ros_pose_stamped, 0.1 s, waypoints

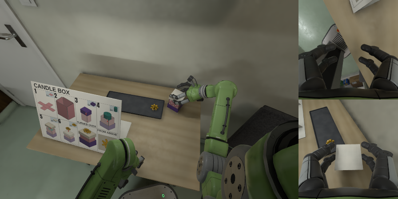R 552 -267 112, 57 51 -64, 67 -74 0, 64, tips 18 -40 147, 18 40 146, -18 42 146, -18 -41 146. L 241 40 45, 0 0 -100, 62 -78 0, 58, tips 18 37 137, 18 -37 137, -18 -36 137, -18 36 137. Base. Camera 104 -16 721, 58 -13 -80, -21 -98 0
right_pose: {position: {x: 0.5522, y: -0.2666, z: 0.1118}, orientation: {x: -0.846, y: -0.326, z: -0.394, w: 0.151}}
right_gripper: {position: 0.0644}
right_thumb: {thumb_x: 0.0185, thumb_y: -0.0402, thumb_z: 0.1466}
right_index: {index_x: 0.0184, index_y: 0.0402, index_z: 0.1464}
right_middle: {middle_x: -0.0184, middle_y: 0.0415, middle_z: 0.1464}
right_ring: {ring_x: -0.0184, ring_y: -0.0410, ring_z: 0.1463}
left_pose: {position: {x: 0.2410, y: 0.0399, z: 0.0445}, orientation: {x: -0.944, y: -0.331, z: 0.001, w: 0.002}}
left_gripper: {position: 0.0578}
left_thumb: {thumb_x: 0.0184, thumb_y: 0.0369, thumb_z: 0.1374}
left_index: {index_x: 0.0184, index_y: -0.0369, index_z: 0.1372}
left_middle: {middle_x: -0.0184, middle_y: -0.0365, middle_z: 0.1372}
left_ring: {ring_x: -0.0184, ring_y: 0.0363, ring_z: 0.1373}
base: {forward: 0.0000, left: 0.0000, turn_left: 0.000}

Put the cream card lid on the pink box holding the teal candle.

right_pose: {position: {x: 0.5519, y: -0.2669, z: 0.1023}, orientation: {x: -0.846, y: -0.326, z: -0.396, w: 0.147}}
right_gripper: {position: 0.0652}
right_thumb: {thumb_x: 0.0185, thumb_y: -0.0407, thumb_z: 0.1467}
right_index: {index_x: 0.0184, index_y: 0.0409, index_z: 0.1468}
right_middle: {middle_x: -0.0184, middle_y: 0.0311, middle_z: 0.1455}
right_ring: {ring_x: -0.0184, ring_y: -0.0305, ring_z: 0.1450}
left_pose: {position: {x: 0.2410, y: 0.0400, z: 0.0438}, orientation: {x: -0.945, y: -0.327, z: -0.002, w: 0.003}}
left_gripper: {position: 0.0575}
left_thumb: {thumb_x: 0.0184, thumb_y: 0.0370, thumb_z: 0.1373}
left_middle: {middle_x: -0.0184, middle_y: -0.0365, middle_z: 0.1373}
left_ring: {ring_x: -0.0184, ring_y: 0.0366, ring_z: 0.1374}
base: {forward: -0.0008, left: 0.0000, turn_left: 0.000}
